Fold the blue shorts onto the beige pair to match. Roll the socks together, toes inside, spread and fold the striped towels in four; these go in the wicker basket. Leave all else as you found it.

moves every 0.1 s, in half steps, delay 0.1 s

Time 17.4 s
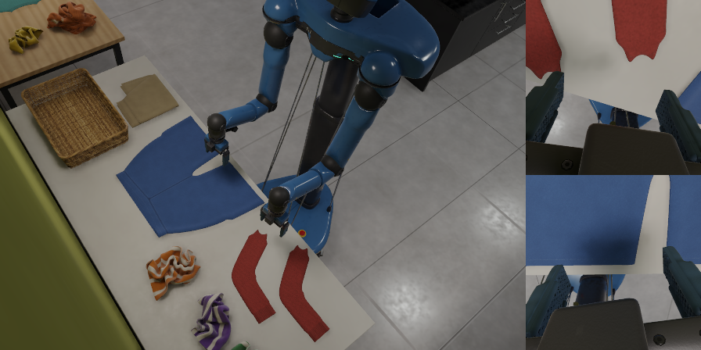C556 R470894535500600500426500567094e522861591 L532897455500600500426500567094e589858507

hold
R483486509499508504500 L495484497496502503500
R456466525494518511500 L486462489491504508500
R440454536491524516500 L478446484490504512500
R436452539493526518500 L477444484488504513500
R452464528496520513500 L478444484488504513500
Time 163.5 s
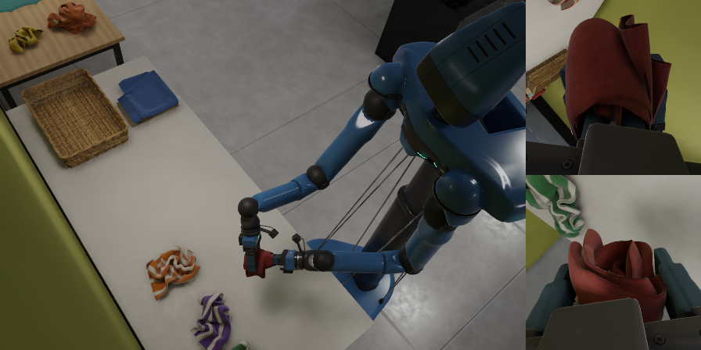C556 R514882407516581444522553582078e570845483 L517876410404525510475428436009e653859408

R500500500500500500497
hold
R500500500500500500497
hold
R500498500500500500497
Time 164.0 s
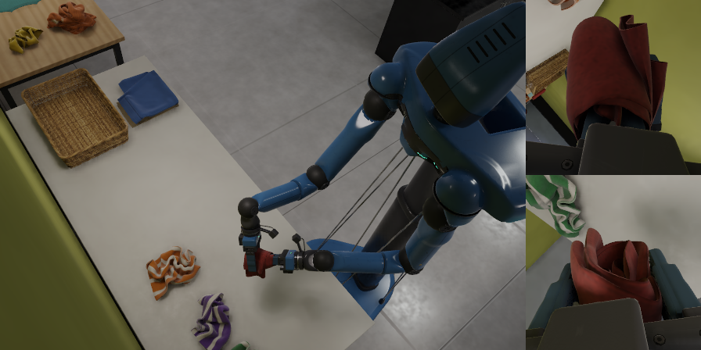C556 R514882407516581444522553582069e570845483 L517876410404525510475428436009e653859408

hold
R500500500500500500497
hold
R502498500500500500497
hold
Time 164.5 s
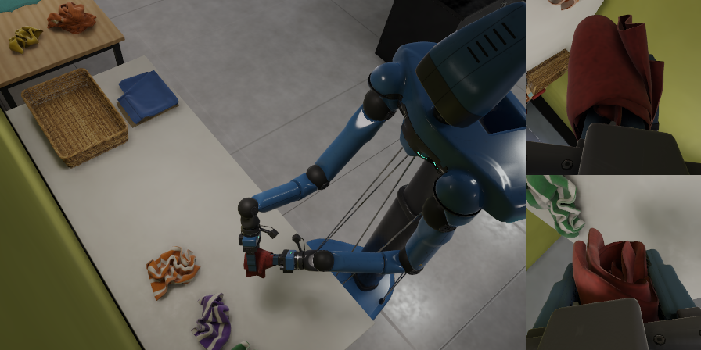C556 R514882407516581444522553582063e570845483 L517876410404525510475428436009e653859408

R500500502500500500497
hold
R500500500500500500497
hold
R500500500500500500497
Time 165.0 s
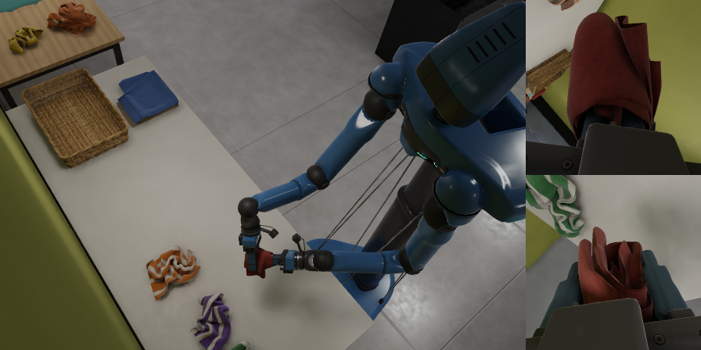C556 R514882407516581444522553582055e570845483 L517876410404525510475428436009e653859408

hold
R500498500500500500497
hold
R502500502500500500497
hold
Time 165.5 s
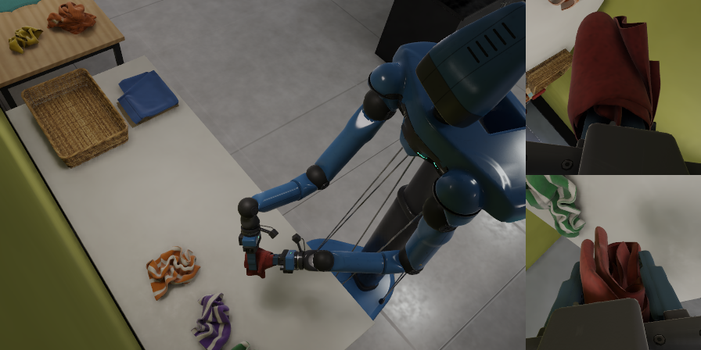C556 R513882406516581444522553582050e570845483 L517876410404525510475428436009e653859408

R500500500
hold
hold
R502498502500500500497
R502498502500500500508
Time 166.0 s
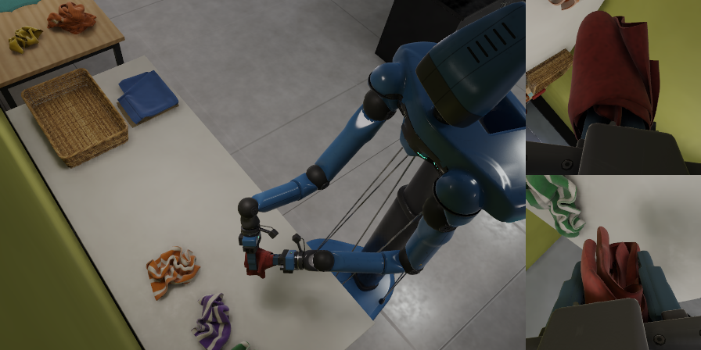C556 R513882406516581444522553582048e570845483 L517876410404525510475428436009e653859408

R500500500500500500508
R500500500
R502500502500500500508
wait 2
L500500498
hold
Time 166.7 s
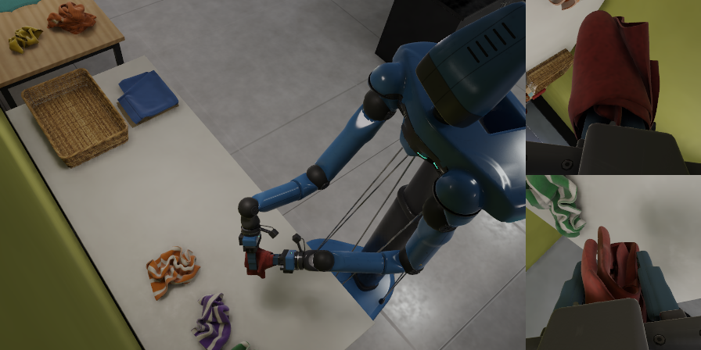C556 R514882407516581443522553582046e571846483 L517876410404525510474428436009e653859408

R500500500
hold
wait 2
L500498500498500500510
L500498500498500500506
hold
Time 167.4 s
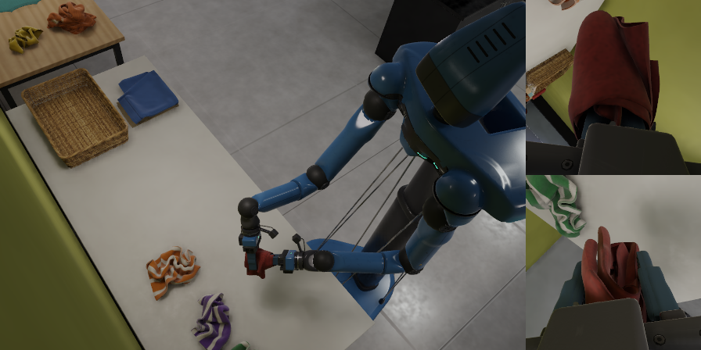C556 R513882406516581443522553582046e570845483 L517876410404525510474428436009e653859408

hold
R502500502500500500508
hold
R502500502
hold
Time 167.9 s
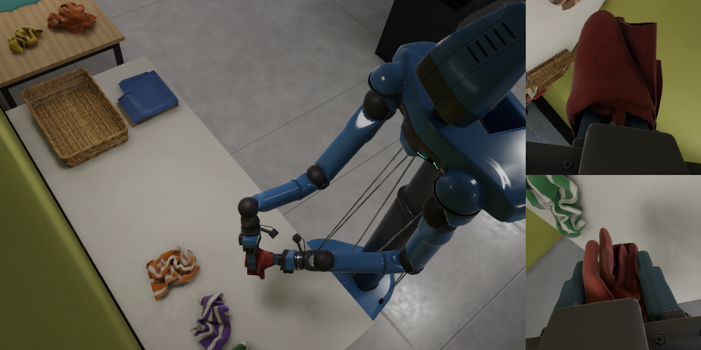C556 R513882406515581443522553582046e571846483 L517876410404525510474428436014e654859408

L502498498
L506498497
L512496498
L516494497
R502500500502500500508 L518494497
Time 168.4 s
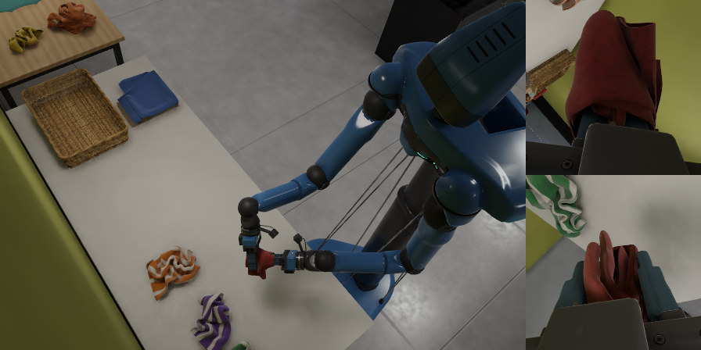C556 R514882407516581443522553582046e571846483 L518875410404525510474428436015e655859408

L518494499
R500498500 L518494499
L518496499
L514496499
hold
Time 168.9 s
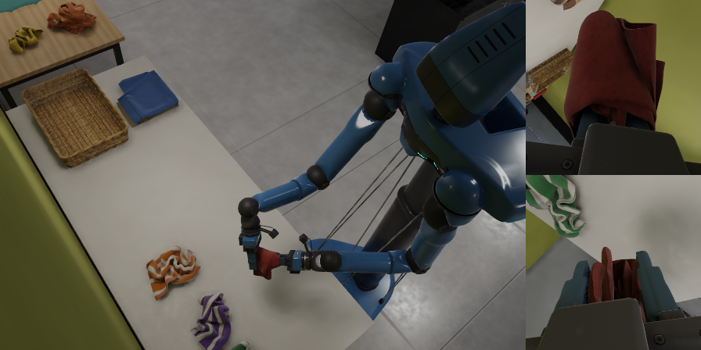C556 R514882407516581444522552582045e570845483 L523874409404525510475427436015e660858408

hold
R500500500500500500497
R500500500500500500496
hold
R500500500498500500497
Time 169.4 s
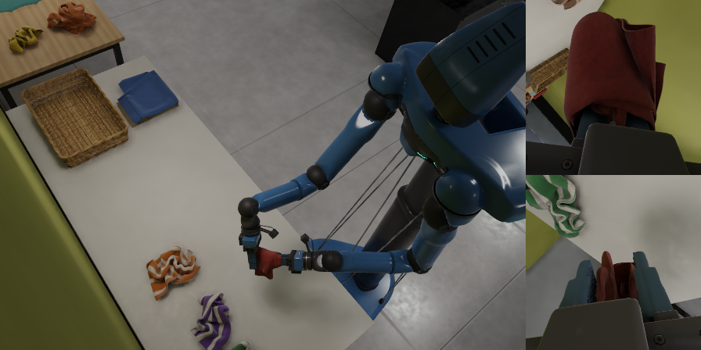C556 R514882407516581444522552582040e570845483 L524874409404525510475427436015e660858408

hold
R500498500500500500497
R500498500
R500500500500500500497
hold
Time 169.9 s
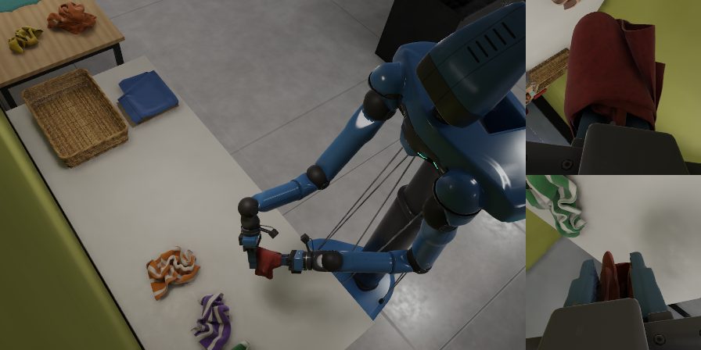C556 R514882407516581443522553582034e570845483 L524874409404525510475427436015e660858408

R502500500500500500497
R502498500500500500540
hold
hold
hold
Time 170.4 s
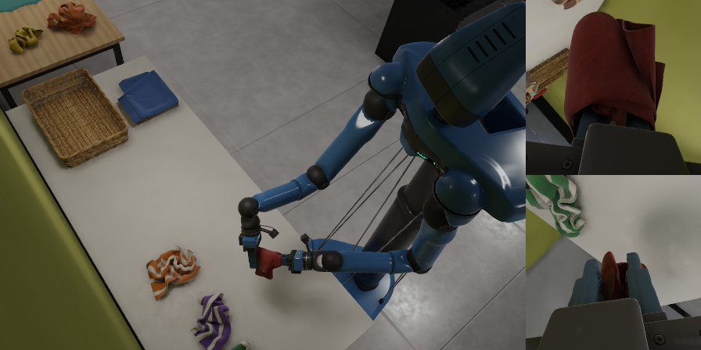C556 R514882406516581443522553582028e571846483 L524874409404525510475427436015e660858408

hold
hold
hold
R506498501
R518496500
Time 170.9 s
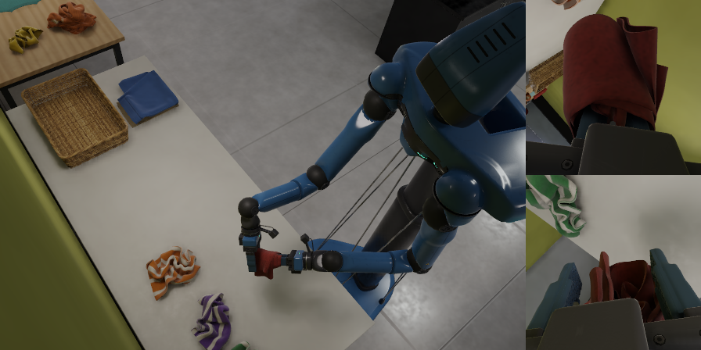C556 R514882406516581443522553582071e571846483 L524874409404525510475427436015e660858408

R526494499
R526492497
R520494498
hold
hold
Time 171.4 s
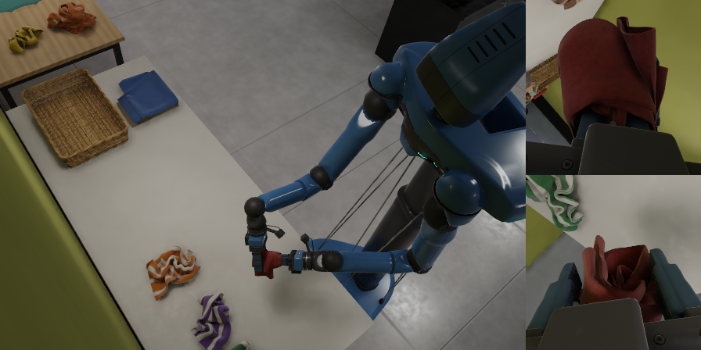C556 R519880406515581443522553582071e574848484 L524874409404525510475427436015e660858408

R500500500500500500495
hold
hold
hold
hold
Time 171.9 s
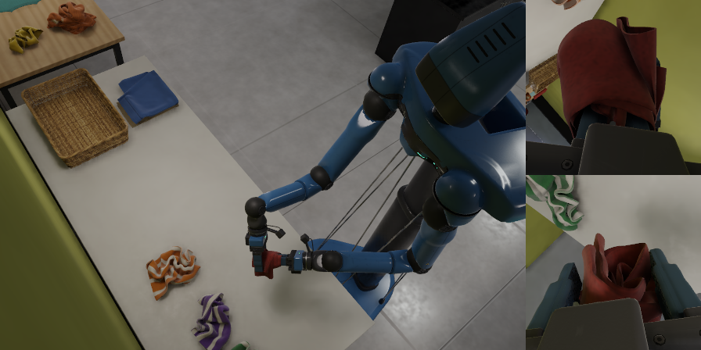C556 R519880406515581443522553582071e575848484 L524874409404525510475427436015e660858408

R500500500500500500495
hold
R500500500500500500495
hold
R500498500500500500495
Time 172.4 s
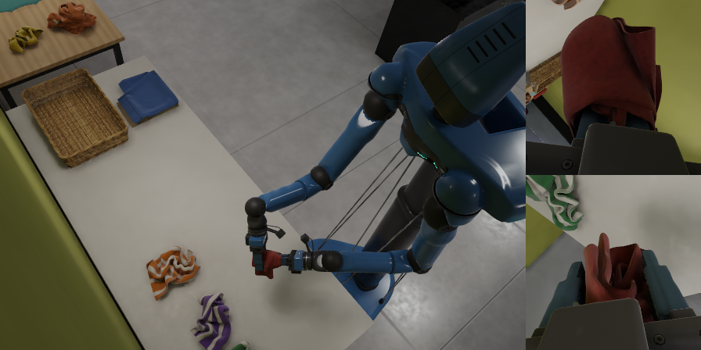C556 R519880406515581443522553582056e575848484 L524874409404525510475427436015e660858408

hold
R500500502500500500495
hold
R500500500500500500495
hold
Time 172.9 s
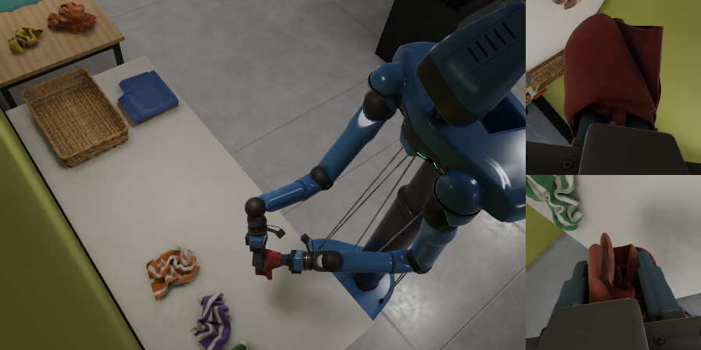C556 R519880406515581443522553582047e575848484 L524874409404525510474427436015e660858408

R502500502502500500495
hold
R502500500500498500495
hold
R500500502500500500495
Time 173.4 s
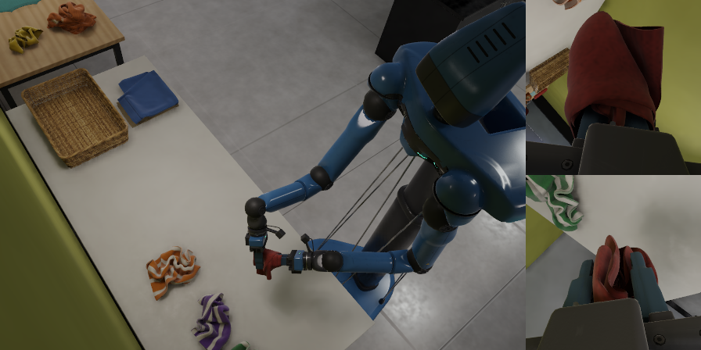C556 R519880406516581444522553582034e574848484 L524874409404525510474428436014e661858408

hold
R502500502500500500495
hold
R502500502500498500495
hold
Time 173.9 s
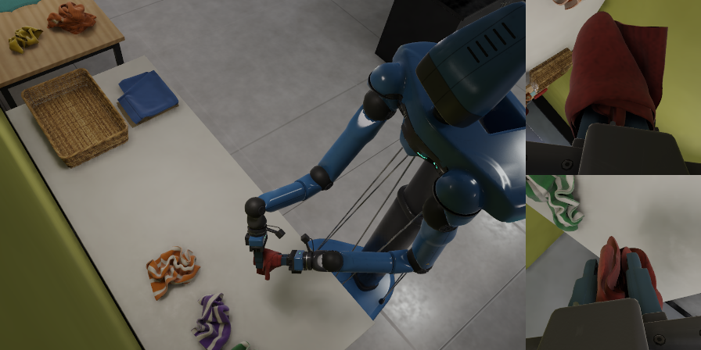C556 R519880406515581443522553582027e574848484 L524874409404525510474428436014e661858408

R502500502500500500495
hold
R504500501500500500495
hold
hold
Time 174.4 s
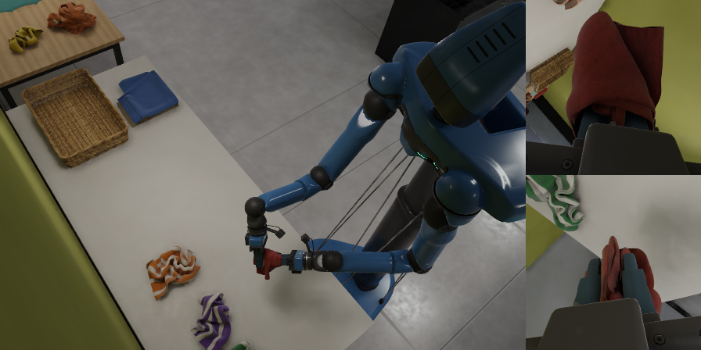C556 R519880406515581443522553582021e575848484 L524874409404525510474428436014e661858408

hold
R502500502502498500495
hold
R502500500500500500505
hold
R504502501500498500505
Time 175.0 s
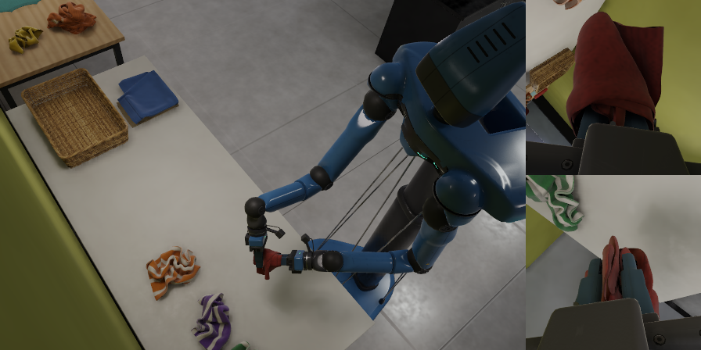C556 R519880406515581444522553582019e574848484 L524874409404525510474428436014e661858408

L498498498506498499500
L498498498522492498500
R502500502 L498498498536488497500
L498498498542488498500
R502500502500500500505 L498498498544488497500
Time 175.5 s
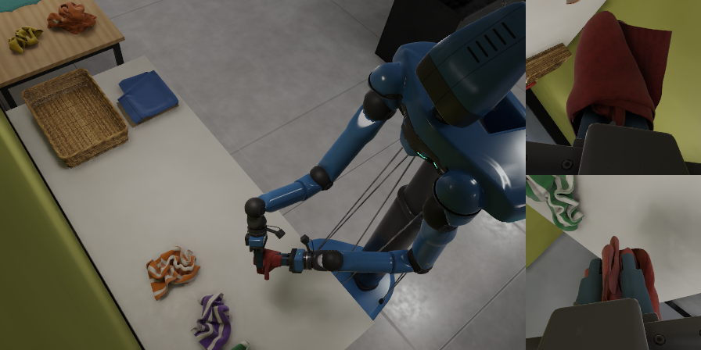C556 R519880406515581444522553582019e574848484 L524874410404526510476439425014e661858408

L497500496544488495500
R502500502500500500505 L497500496544488495500
R502498502 L498500498544486495500
R502498502498498500505 L498500498540488496500
L498498498524494497500
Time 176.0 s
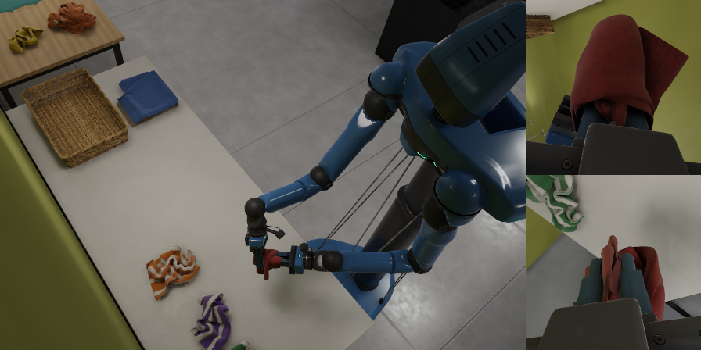C556 R519880406515582444522552582017e574848484 L524874410404526510484475404014e661858408

L497500496
hold
hold
L497500496500498500500
hold
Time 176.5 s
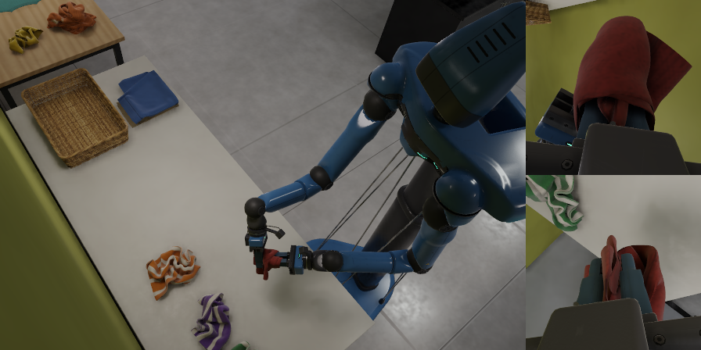C556 R519880406515581444522553582017e574848484 L524874410404526510486485402014e661858408

hold
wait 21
L502498498
L506498497
R502498502500500500500 L507498497
L509496496
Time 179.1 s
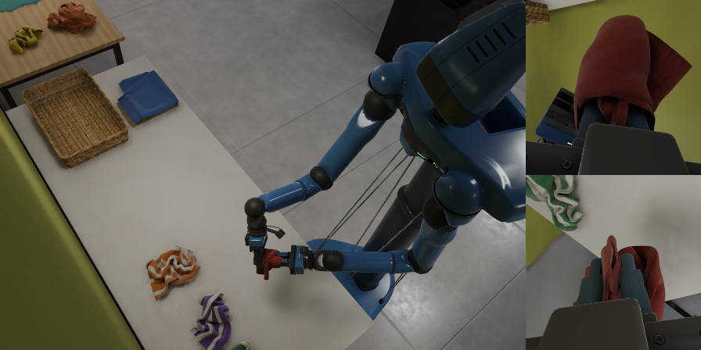C556 R519880406516581444522553582017e574848484 L525874410404526510486485402014e661858408

L509496496
R500500502 L509498496
R500500502500500500505 L510498498
L508496498
L506498499
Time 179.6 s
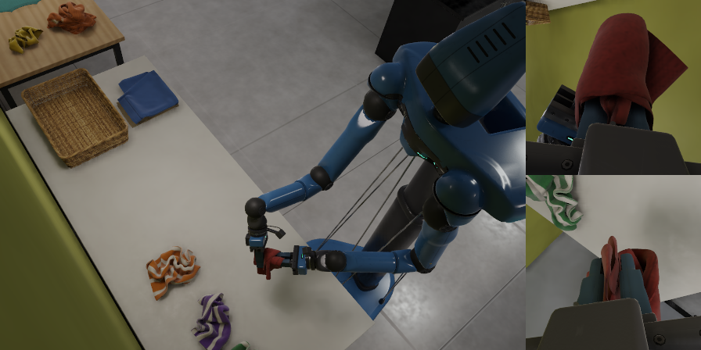C556 R520880406516581444522552582017e574848484 L527873409404526510486485402015e664858409

hold
hold
R500500500498500500505
hold
R500498500500500500500
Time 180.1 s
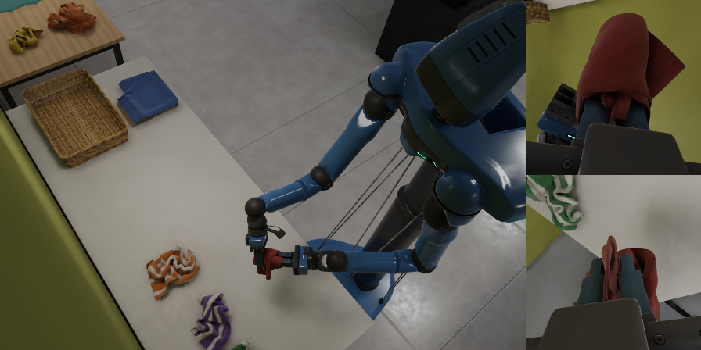C556 R519880406516581444522553582016e575848484 L528873409404526510486485402015e664857409

hold
R500500500
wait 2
L502498500500500500504
L504498499
L508498500
